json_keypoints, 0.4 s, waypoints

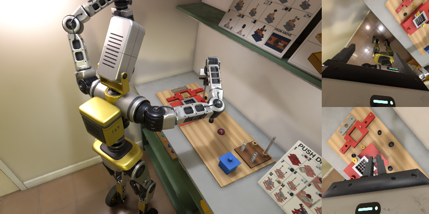R 598 -217 249, 33 18 -93, 49 -87 0, 11. L 342 212 567, 0 0 -100, 0 -100 0, 110. Base. Camera -439 -603 987, 61 44 -66, 59 -81 0
{"right": {"points": [558.4, -238.8, 360.0, 590.0, -203.2, 248.8, 605.2, -230.2, 248.8]}, "left": {"points": [342.3, 212.0, 687.2, 342.3, 147.0, 567.2, 342.2, 277.0, 567.1]}, "base": [0.0, 0.0, 0.000]}

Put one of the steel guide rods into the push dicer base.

{"right": {"points": [558.7, -239.0, 362.1, 592.6, -207.9, 250.8, 602.6, -225.7, 250.8]}, "left": {"points": [343.3, 211.7, 687.0, 343.3, 146.7, 567.0, 343.1, 276.7, 567.0]}, "base": [0.0, 0.1, 0.000]}
